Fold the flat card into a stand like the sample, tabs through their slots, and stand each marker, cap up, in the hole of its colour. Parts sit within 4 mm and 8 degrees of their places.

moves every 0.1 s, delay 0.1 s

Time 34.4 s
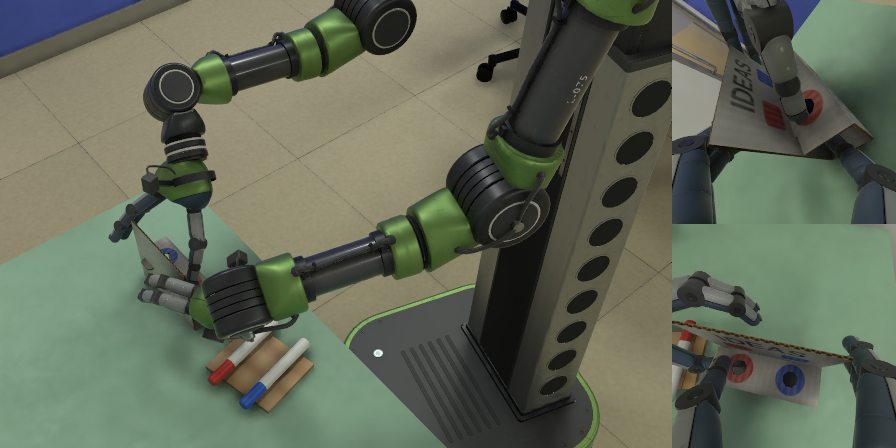C547 R435739459462579452417494556124t500431648i512571648m488574647e518690538 L441747441429548552562577515083t500557645i512457646m488456646e550689436

Rt500495498i500503499 L535460468t500495500
Ri500503499 L529465478t500483502
L519477488t500482502
R501500501
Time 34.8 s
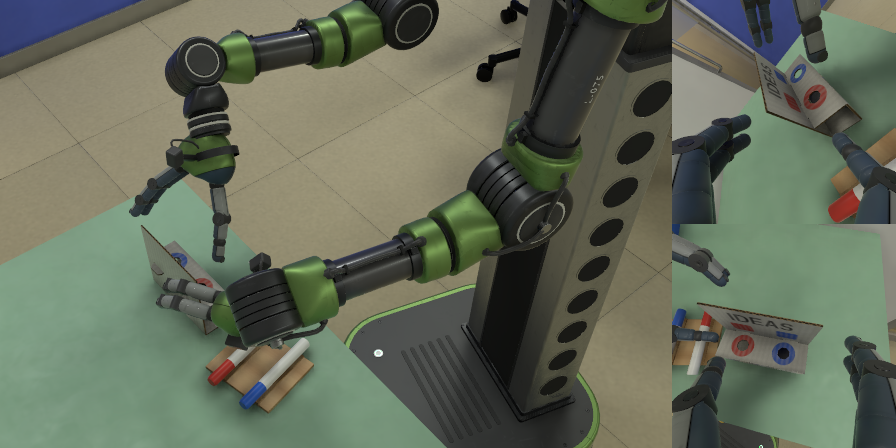C547 R443734464461579452417493556126t500425646i512573647m488574647e525692543 L451737431429548551563577515085t500559644i512457646m488456646e557690436

Lt500493500
Lt500497500
hold
hold
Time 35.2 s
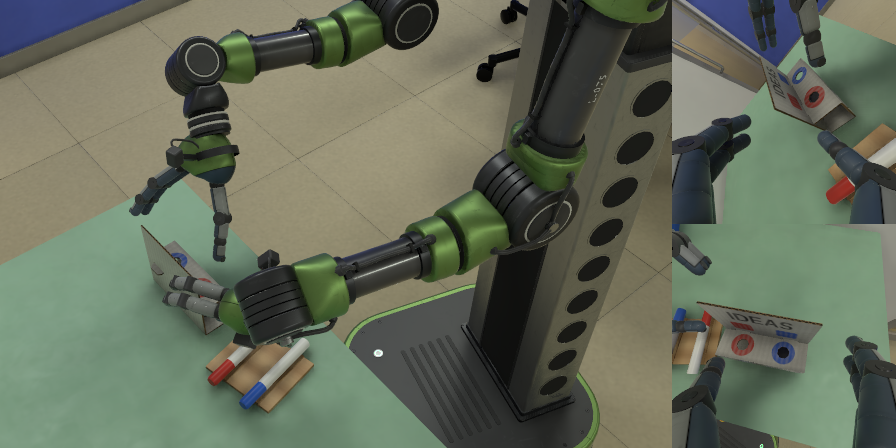C547 R443734464461579452417493556126t500425645i512574647m488574647e525692543 L453735429429548552563576515072t500545645i512457646m488456646e559691437

Lt500502501i500497501m500498501
Lt500511502i500489502m500489502
Lt500519503i500478502m500479502
Lt500524500i500476500m500476500
Lt500517499i500484499m500484499
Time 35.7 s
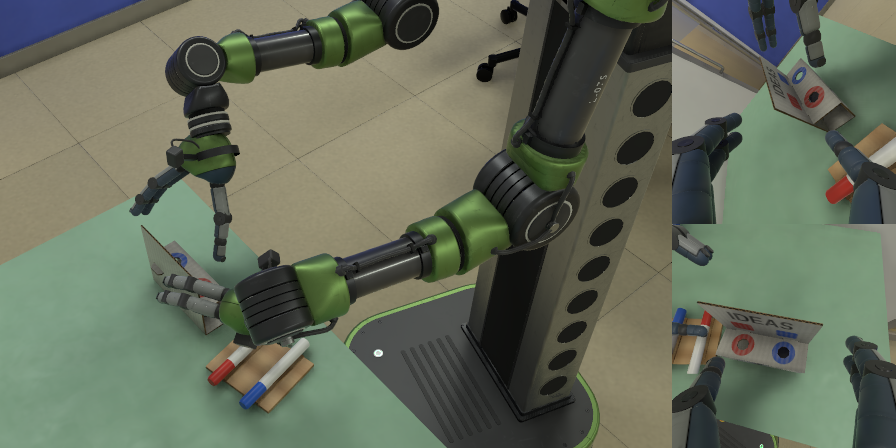C547 R443734464461579452417493556126t500425645i512574647m488574647e525692543 L453735429429548552563576515101t500559648i512441649m488441649e559691437

Lt500512498i500489498m500489498
hold
hold
R499483518493499504500 L503498498502493497500t500499500i500501500m500501500
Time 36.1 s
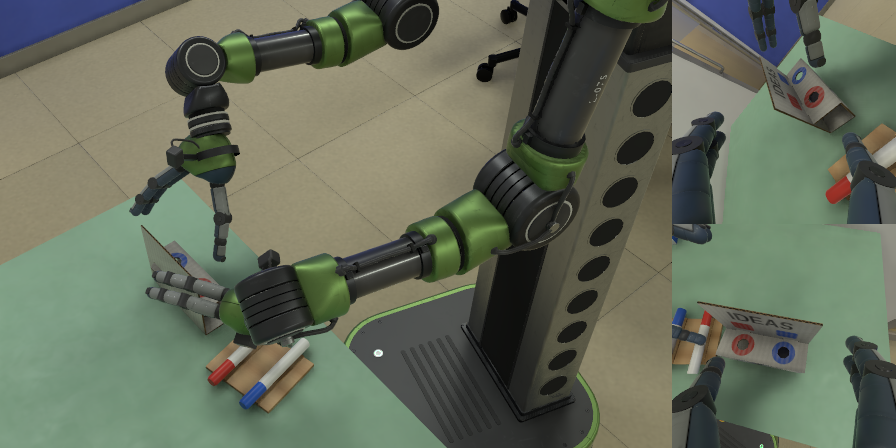C547 R443734464461579452417493556126t500425645i512574647m488574647e525692543 L453735429429548552563576515126t500575646i512427647m488427647e559691437

R497467535486498508500 L505497497505486494500t500490500i500510500m500510500
R496456552481497511500 L508496496507481491500t500488500i500512500m500511500
R496454560479497512500 L509495496508479490500t500490499i500511499m500510499
R495459566478497512500 L509495496508478490500t500490499i500510499m500510499
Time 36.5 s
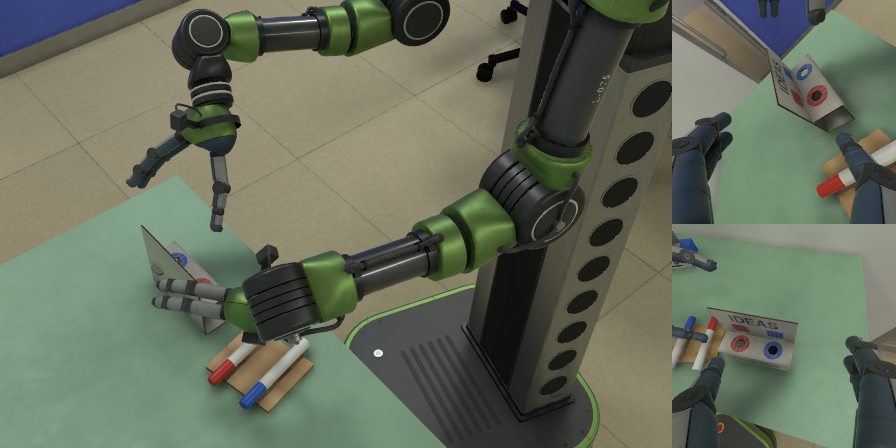C547 R442725474457569441417495555126t500425645i512574647m488574647e530692546 L454734428426551544565571527111t500565646i512437647m488437647e561691438

R494466568478497513500 L508496495509478490500t500489500i500511500m500511500
R493477562477497513500 L508497495509478490500t500488500i500512500m500512500
R495486552478497513500 L508498494509478489500t500488500i500512500m500512500
R497493534484498509500 L509498495509478489500t500489500i500512500m500512500
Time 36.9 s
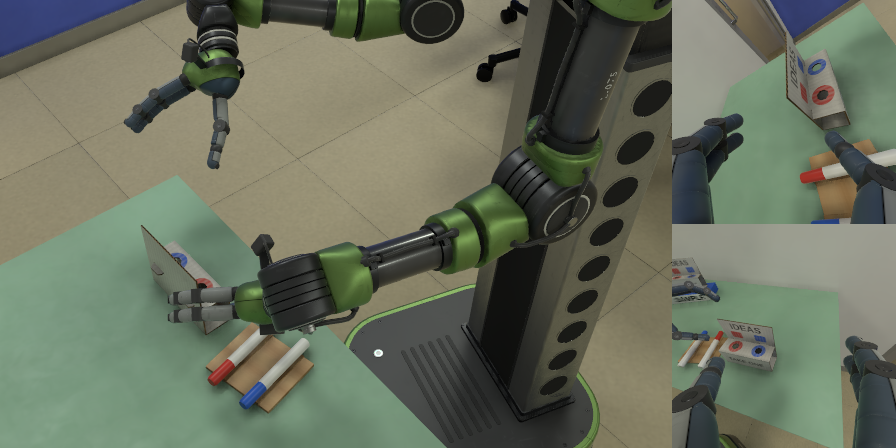C547 R440714493452547426415496553126t500425645i512574647m488574647e538692547 L456733426423556531563561548086t500552646i512450647m488449647e565692440

R499496519 L508498494509478489500t500488500i500512500m500512500
L509498495508478490500t500488500i500512500m500512500
L509499494508478490500t500497500i500502500m500502500
L508499495508478490500t500489498i500508499m500508499
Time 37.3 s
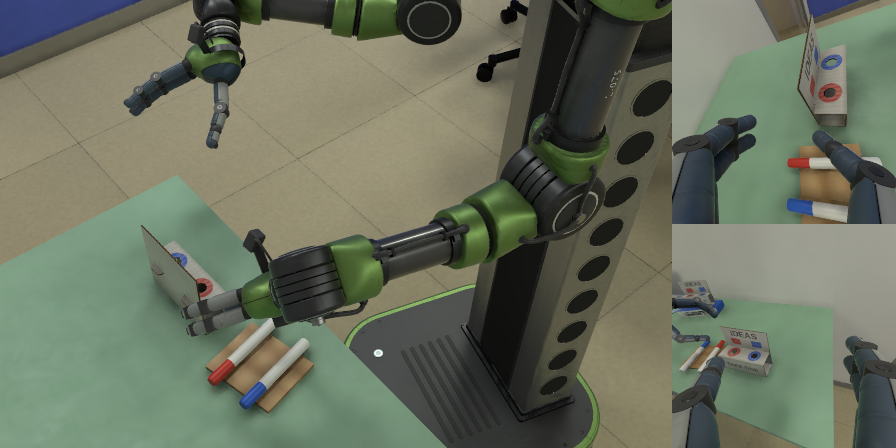C547 R439713500450535421415497552126t500425645i512574647m488574647e538692547 L459733424424563518556548567058t500539646i512464647m488463647e568692441

L508499494509478489500t500499500i500501500m500501500
L508500495509478489500t500490498i500508499m500508499
L508500495509478489500t500500501i500500501m500500501
L508500495508478490500t500493499i500505499m500505499
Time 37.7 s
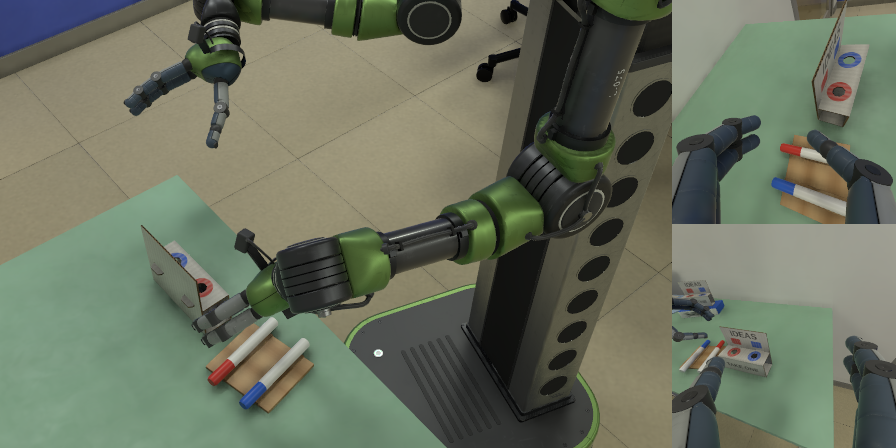C547 R439713500450535421415497552126t500425645i512574647m488574647e538692547 L461733422429570506543536583047t500532645i512468646m488468646e570692443

L508501494508478490500t500503501i500498500m500499500
L508502494508478490500i500499500
L507502494509477490500
L507502494509478489500
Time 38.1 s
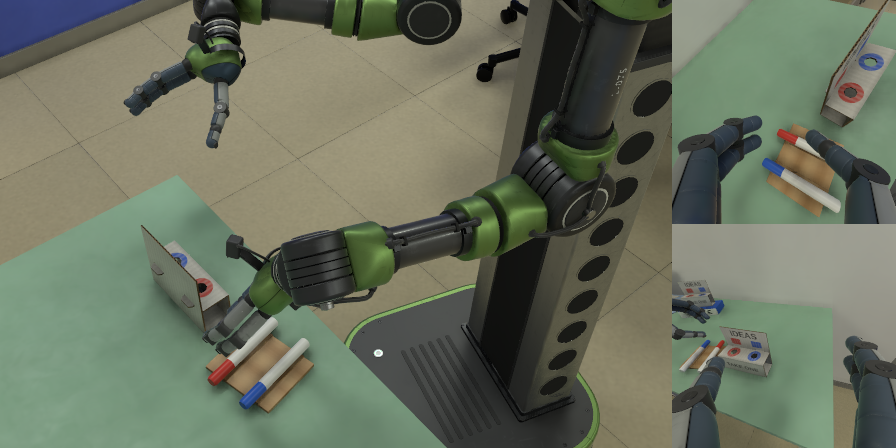C547 R439713500450535421415497552126t500425645i512574647m488574647e538692547 L463734420437578497525524594048t500533645i512468646m488468646e571692443

L507502494509478489500
L507503494508478489500
L506503495508478490500
L506504495508478490500
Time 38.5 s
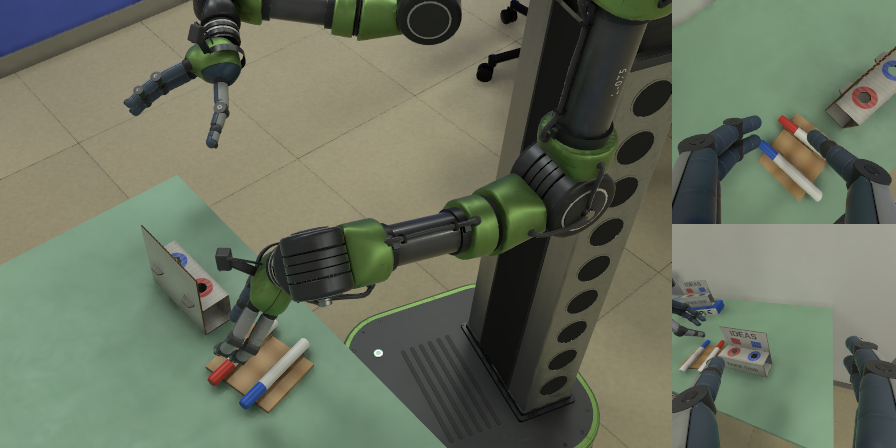C547 R439713500450536421415497552126t500425645i512574647m488574647e538692547 L466735418449585491504513599050t500534646i512467646m488468646e571692443

L506504495509478490500
L506504494509478489500
L506504494508477489500
L506505494508477489500
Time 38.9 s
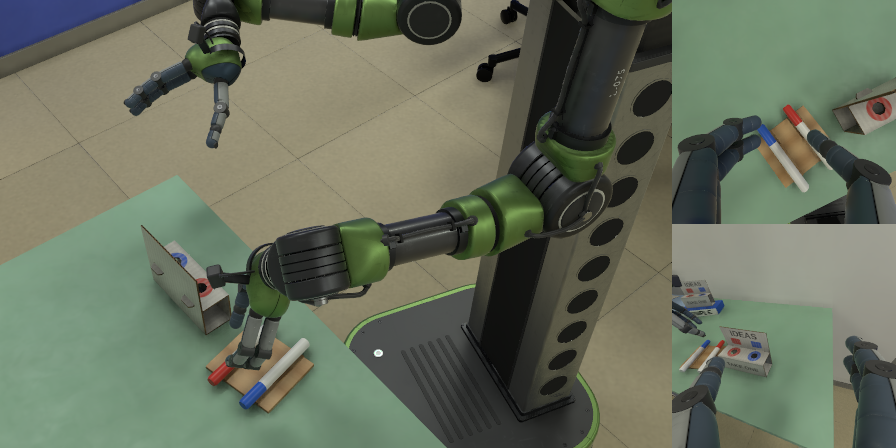C547 R439713500450535421415497552126t500425645i512574647m488574647e538692547 L467736416461591488482505598050t500534646i512467646m488468646e570692443

L506505495508478490500
L506505495508478490500
L506505494508478490500
L506506494509478490500
